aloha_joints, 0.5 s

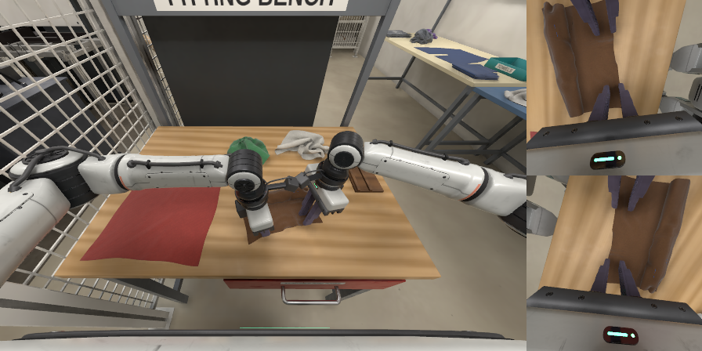R joints 68 41 -80 109 79 -85 -39, 407 -130 882, -4 14 -99, 97 26 -1, 22. L joints 74 21 -90 109 72 -82 14, 372 -3 882, 4 -13 -99, -97 -26 0, 22. Torso joints 403. Base. Head 0 49. Camera 148 0 1369, 66 0 -75, 0 -100 0
[1.295, 0.359, -1.572, 1.905, 1.260, -1.428, 0.239, 0.17, 1.186, 0.722, -1.389, 1.903, 1.370, -1.483, -0.687, 0.17, 0.403, 0.000, 0.000, 0.000, -0.001, 0.850]

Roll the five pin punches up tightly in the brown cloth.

[1.283, 0.358, -1.581, 1.898, 1.247, -1.418, 0.236, 0.15, 1.196, 0.723, -1.422, 1.895, 1.368, -1.454, -0.689, 0.17, 0.401, 0.000, 0.000, 0.000, -0.001, 0.849]
